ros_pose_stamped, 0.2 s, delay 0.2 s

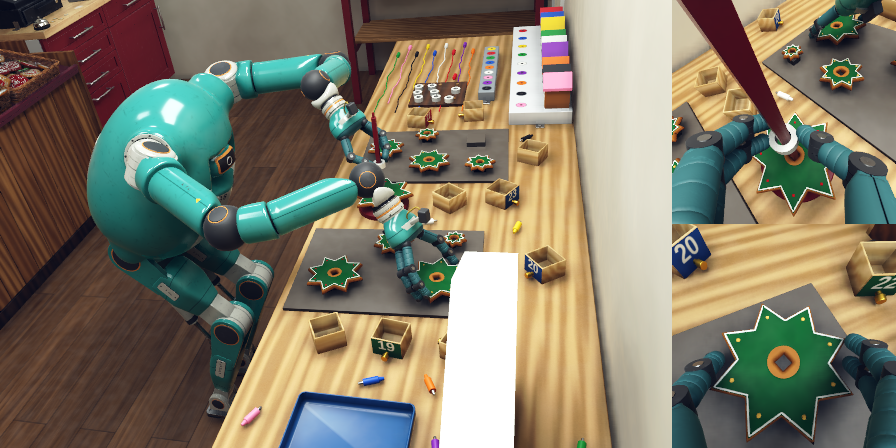R 766 -399 37, 58 -30 -76, -39 -92 7, 111, tips 0 -65 145, 12 64 147, -12 64 147. L 601 -100 132, 65 -40 -64, -66 -72 -22, 21, tips 0 20 146, 12 -16 146, -12 -20 147. Base. Camera 920 -1399 866, -27 79 -56, 96 23 -14
right_pose: {position: {x: 0.7662, y: -0.3988, z: 0.0370}, orientation: {x: 0.921, y: -0.174, z: 0.333, w: 0.099}}
right_gripper: {position: 0.1112}
right_thumb: {thumb_x: 0.0000, thumb_y: -0.0648, thumb_z: 0.1454}
right_index: {index_x: 0.0115, index_y: 0.0635, index_z: 0.1468}
right_middle: {middle_x: -0.0115, middle_y: 0.0635, middle_z: 0.1468}
left_pose: {position: {x: 0.6006, y: -0.1004, z: 0.1320}, orientation: {x: 0.826, y: -0.371, z: 0.419, w: 0.056}}
left_gripper: {position: 0.0205}
left_thumb: {thumb_x: 0.0000, thumb_y: 0.0199, thumb_z: 0.1457}
left_index: {index_x: 0.0115, index_y: -0.0159, index_z: 0.1462}
left_middle: {middle_x: -0.0115, middle_y: -0.0196, middle_z: 0.1471}
base: {forward: 0.0000, left: 0.0000, turn_left: 0.000}

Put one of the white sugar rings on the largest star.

right_pose: {position: {x: 0.7663, y: -0.3988, z: 0.0371}, orientation: {x: 0.921, y: -0.174, z: 0.333, w: 0.100}}
right_gripper: {position: 0.1114}
right_thumb: {thumb_x: 0.0000, thumb_y: -0.0650, thumb_z: 0.1453}
right_index: {index_x: 0.0115, index_y: 0.0636, index_z: 0.1460}
right_middle: {middle_x: -0.0115, middle_y: 0.0636, middle_z: 0.1460}
left_pose: {position: {x: 0.6008, y: -0.1003, z: 0.0734}, orientation: {x: 0.827, y: -0.370, z: 0.419, w: 0.056}}
left_gripper: {position: 0.0189}
left_thumb: {thumb_x: 0.0000, thumb_y: 0.0184, thumb_z: 0.1451}
left_index: {index_x: 0.0115, index_y: -0.0152, index_z: 0.1461}
left_middle: {middle_x: -0.0115, middle_y: -0.0182, middle_z: 0.1468}
base: {forward: -0.0001, left: -0.0002, turn_left: 0.000}
